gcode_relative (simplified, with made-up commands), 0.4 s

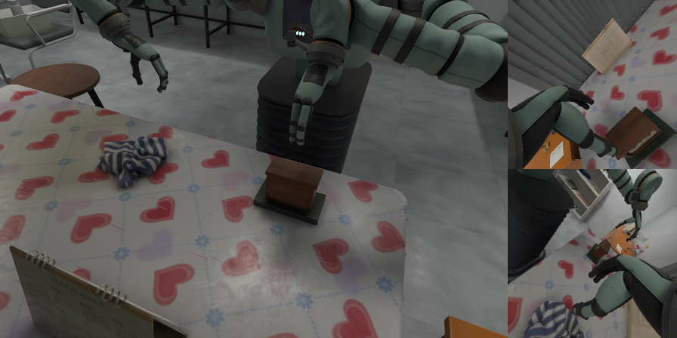R 439 -301 202, 0 0 -100, 1 100 0, 50, tips 13 8 105, 18 71 105, 4 70 105. L 475 73 211, 0 2 -100, -100 -1 0, 74, tips 13 4 104, 18 -83 105, 3 -82 105. Base. Camera 963 171 530, -70 -28 -66, -39 92 3

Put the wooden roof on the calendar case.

M2
